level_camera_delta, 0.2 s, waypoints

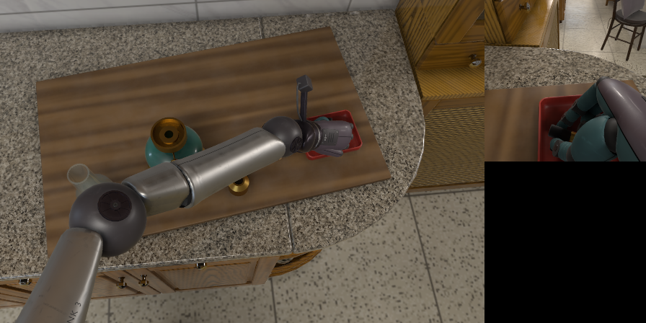R 217 856 452, 10 82 56, 99 0 -17, 4, tips 15 30 124, 16 55 126, 6 44 67, -10 41 60, -22 40 54. Camera 893, 2 92 39, 100 -2 0

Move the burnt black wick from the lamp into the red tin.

R500498500500500500499t501499500i500501500m500500499r500500500l500501500
